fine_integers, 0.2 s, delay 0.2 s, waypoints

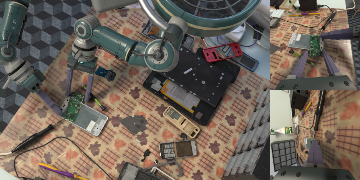R 469 31 21, 20 81 -55, -13 -54 -83, 0. L 395 55 18, 62 16 -77, 25 -97 0, 50. Camera 600 310 1056, -28 -10 -95, -50 87 6
46917,3098,2129,-21457,2599,-1367,0,39492,5521,1794,-28482,-3669,-10378,4992

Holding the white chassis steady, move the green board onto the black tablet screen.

46810,3083,1841,-21516,2631,-1333,11,39507,5518,1520,-28470,-3729,-10363,4692
